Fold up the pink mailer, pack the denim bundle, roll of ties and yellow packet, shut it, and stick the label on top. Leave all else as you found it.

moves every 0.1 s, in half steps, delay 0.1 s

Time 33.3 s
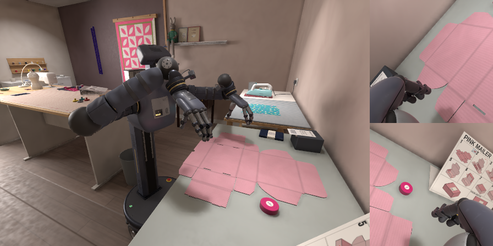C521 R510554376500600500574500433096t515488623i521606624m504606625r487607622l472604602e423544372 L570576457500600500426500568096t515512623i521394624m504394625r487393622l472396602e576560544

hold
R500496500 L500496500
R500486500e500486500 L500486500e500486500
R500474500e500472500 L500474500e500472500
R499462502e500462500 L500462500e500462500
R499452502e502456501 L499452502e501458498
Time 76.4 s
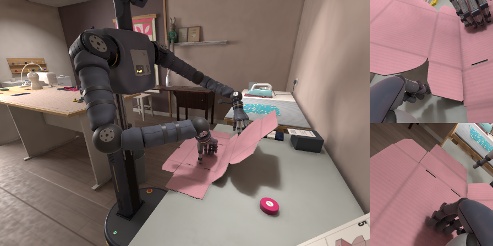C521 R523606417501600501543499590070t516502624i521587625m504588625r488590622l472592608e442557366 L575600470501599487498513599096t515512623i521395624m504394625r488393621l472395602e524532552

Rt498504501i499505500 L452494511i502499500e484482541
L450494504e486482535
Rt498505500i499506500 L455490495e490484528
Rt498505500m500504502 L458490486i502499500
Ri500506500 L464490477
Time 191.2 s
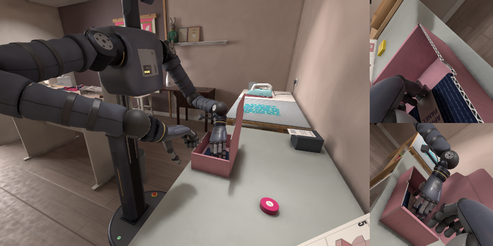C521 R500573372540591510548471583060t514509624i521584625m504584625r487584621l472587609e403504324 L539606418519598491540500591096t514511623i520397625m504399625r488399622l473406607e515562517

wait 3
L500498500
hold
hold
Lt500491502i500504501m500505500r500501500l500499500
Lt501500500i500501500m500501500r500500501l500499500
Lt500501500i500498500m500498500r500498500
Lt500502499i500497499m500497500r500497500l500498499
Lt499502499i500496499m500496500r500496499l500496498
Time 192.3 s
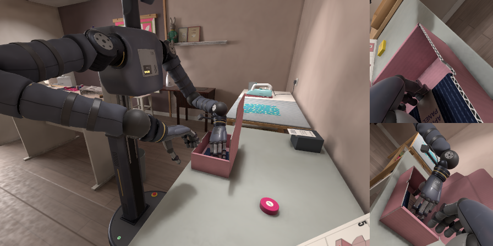C521 R500573372540591510548471583060t514509624i521584625m504584625r487584621l472587609e403504324 L539606418519598491540500591096t515513623i521396624m504398625r488398623l473406607e515562517

Lt500505498i500493497m500492498r500492497l499490495
Lt500508495i500492495m500490495r500490495l499484491
Lt500506497i500492496m500492496l499487492
Lt500503498
Lt501500499l499496497
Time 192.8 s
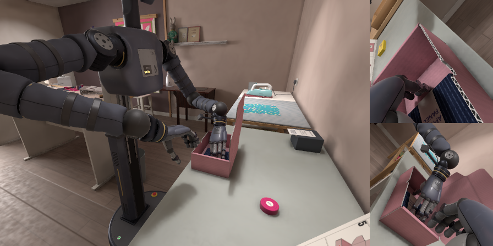C521 R500573372540591510548471583060t514509624i521584625m504584625r487584621l472587609e403504324 L539606418519598491540500591096t515521619i520389622m504387621r488386618l473392599e515562517

L500486500t501500500
L500460500t501500500r500499500
L500440500i501497498
L499436502t499500500i501497498
L500436500
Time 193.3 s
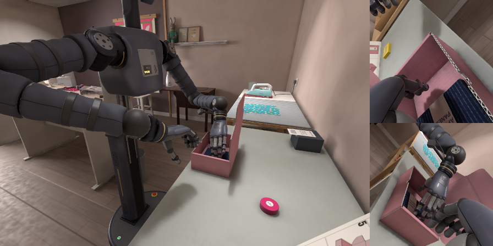C521 R500573372540591510548471583060t514509624i521584625m504584625r487584621l472587609e403504324 L539597418519598491540500591096t516520619i521387621m504386621r488385617l472389598e517560518

L500436500
L500436500i500496497
L500438500
L500452500
L500476500
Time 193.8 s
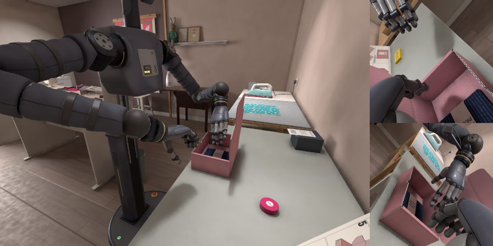C521 R500573372540591510548471583060t514509624i521584625m504584625r487584621l472587609e403504324 L539580418519598491540500591096t515521619i521388621m504386621r488385617l472389598e523557516

hold
hold
L500500500
R506494489497500501500t501493500i500508500m500508500r500508500l500506499 L501486511498494506500
R519486470493502502500t501491500i500509500m500509500r500509500l500508498 L503464528495484515500e492502523
R539484454490502503500 L506450542491476520500
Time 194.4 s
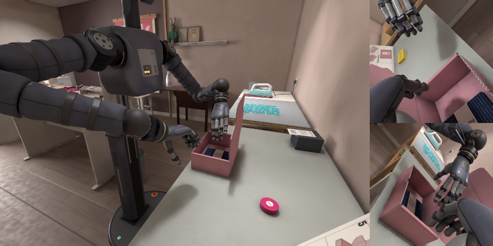C521 R501572370539592508548472583068t515506624i521588625m504588625r487589622l472592608e403504324 L539576420517598491538502593096t515521619i521388621m504386621r488385617l472389598e524556516

R559490444490502505500i500503500 L505444546490472522500
R573494441492502506500t500499500 L507444547490470522500
R579496438490504503500 L508446545492470523500
R580500441490504503500 L506446544492472523500
R582502446490502503500 L503444546490472522500
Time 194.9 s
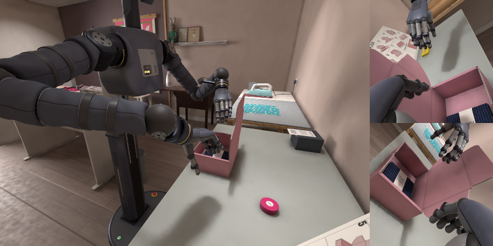C521 R518570355536593499551481584078t515500624i521593625m504593625r487593621l472593608e413510323 L540562432500599484510516598096t515521619i521388621m504386621r488385617l472389598e521555527

R585510457490502505500e582528503 L504444548490472522500
R588520471488504504500e588526507 L504444548490472522500
R592532485489504502500e593528513 L507446547492472523500
R591540495490502503500 L505446546492472523500
R591542500490502503500 L505444546490472522500
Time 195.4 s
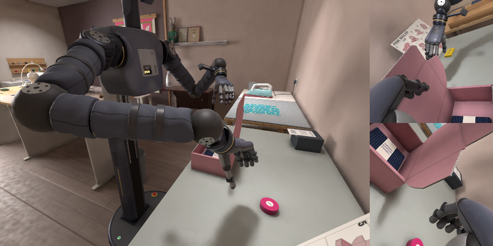C521 R544577346532594490554491584078t515500624i521593625m504593625r487593621l472593608e440521326 L540545445484595472478524594096t515521619i521388621m504386621r488385617l472389598e518552539

R590542504490502503500 L505444546490472522500e486492529
R589542506489504502500 L506454542490472522500e483496524
R590542504489504502500 L511466536490472522500e483498519
R569534503491502501500 L524490523492472523500e479506512
R534516501 L536520506492472523500
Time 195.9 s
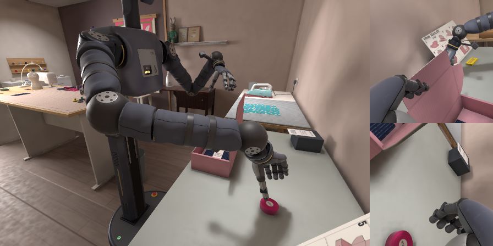C521 R565587347528594482556499583078t515500624i521593625m504593625r487593621l472593608e461525335 L542534454476588460452525584096t515521619i521388621m504386621r488385617l472389598e514551545

L547538499490472522500
L551542501491472520500
R498500499 L555542506491472520500
L557544511490472522500
L561544515490470522500
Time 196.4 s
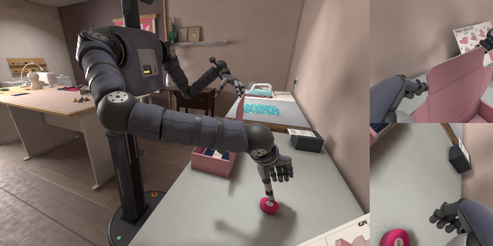C521 R567588347529594481556500583078t515500624i521593625m504593625r487593621l472593608e466526338 L555544455471579445428519566096t515521619i521388621m504386621r488385617l472389598e506556544

L561542515491470520500
L557540511491472520500
L556542511492472523500
L557542511492472523500
L559542512491470520500
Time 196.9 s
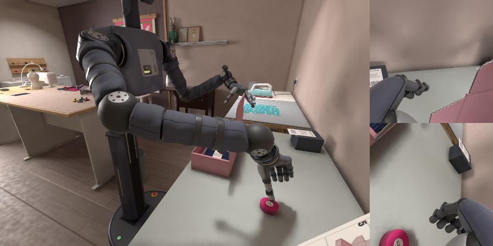C521 R567588347529594481556500583078t515500624i521593625m504593625r487593621l472593608e466526338 L573556458472566430409505541096t515521619i521388621m504386621r488385617l472389598e502561539

L545532511492476516500
L521514505
hold
hold
L498500499
